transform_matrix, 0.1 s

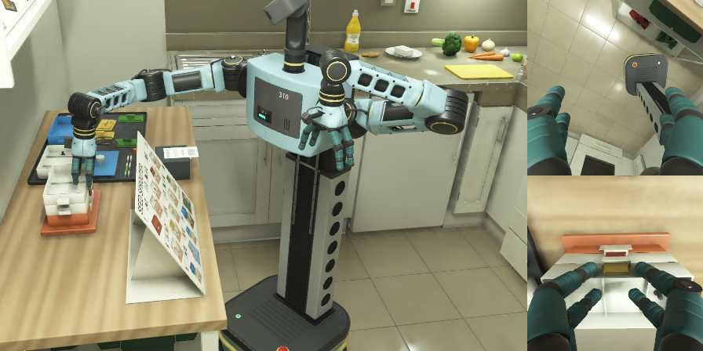R 611 -288 127, 10 -8 -99, 57 82 0, 42, tips 19 -28 131, 19 31 131, -19 26 131, -19 -26 131. L 260 310 325, 0 0 -100, -8 -100 0, 112, tips 19 66 131, 19 -66 131, -19 -66 131, -19 66 131. Base. Camera 1228 1042 927, -62 -61 -49, -71 70 4
right matrix: -0.815 0.571 0.102 0.611 0.565 0.821 -0.077 -0.288 -0.128 -0.005 -0.992 0.127; gripper: 0.042; thumb: 0.019 -0.028 0.131; index: 0.019 0.031 0.131; middle: -0.019 0.026 0.131; ring: -0.019 -0.026 0.131
left matrix: 0.997 -0.081 -0.003 0.260 -0.081 -0.997 0.001 0.310 -0.003 0.000 -1.000 0.325; gripper: 0.112; thumb: 0.019 0.066 0.131; index: 0.019 -0.066 0.131; middle: -0.019 -0.066 0.131; ring: -0.019 0.066 0.131
base: 0.000 0.000 0.000

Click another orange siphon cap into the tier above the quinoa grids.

right matrix: -0.815 0.571 0.102 0.611 0.566 0.821 -0.077 -0.287 -0.128 -0.005 -0.992 0.137; gripper: 0.043; thumb: 0.019 -0.027 0.131; middle: -0.019 0.027 0.131
left matrix: 0.997 -0.081 -0.004 0.260 -0.081 -0.997 0.001 0.310 -0.004 -0.001 -1.000 0.325
